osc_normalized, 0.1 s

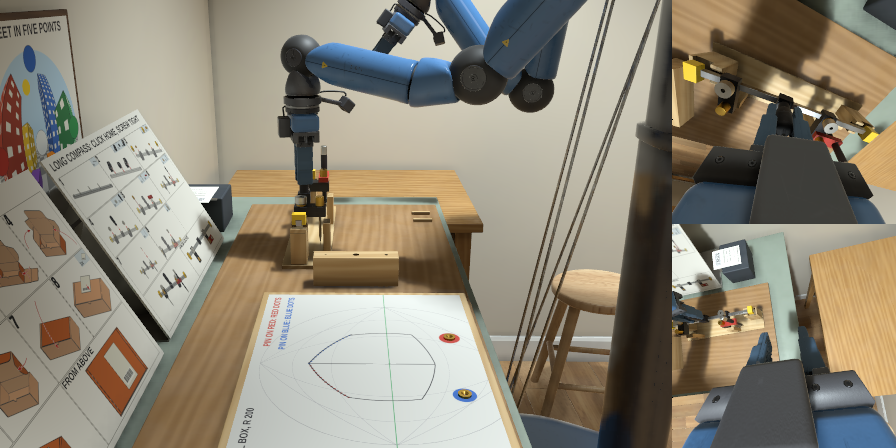R 459 -256 319, 59 0 -80, 0 -100 0, 40. L 593 39 140, 0 0 -100, 20 -98 0, 23. Base. Camera 495 1310 475, 3 -95 -32, -100 -3 -1

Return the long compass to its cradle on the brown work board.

[0.000, 0.000, 0.000, 0.000, 0.000, 0.000, 0.16, 0.002, 0.001, -0.019, 0.000, 0.000, 0.000, 1.00, 0.000, 0.000, 0.000]
